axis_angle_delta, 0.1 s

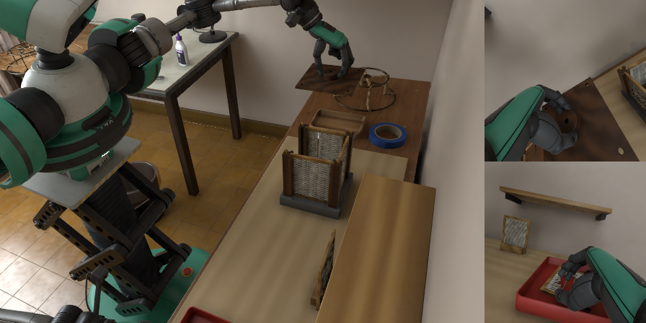R 482 -287 853, 54 46 -70, 82 -12 55, 20, tips 15 29 124, 23 64 125, 7 65 125, -10 40 65, -21 39 59. L 551 438 1064, 1 0 -100, -100 -9 -1, 37, tips 15 -21 124, 24 -72 126, 6 -73 126, -10 -43 56, -22 -42 51. Base. Camera 771 -498 1533, -39 67 -63, 90 43 -10

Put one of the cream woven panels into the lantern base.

right position: -0.2 0.4 2.9; rotation: 0.25 0.97 -0.09 0.3; gripper: 2.1; thumb: 0.0 0.0 0.0; index: 0.0 -0.1 0.0; middle: 0.0 0.0 0.0; ring: 0.0 0.0 0.1; little: 0.0 0.0 0.0
left position: 0.0 0.0 0.1; gripper: 2.2; thumb: 0.0 -1.2 -0.2; index: -0.1 0.7 -0.1; middle: 0.0 0.6 -0.1; ring: 0.0 0.0 0.0; little: 0.0 0.0 0.0
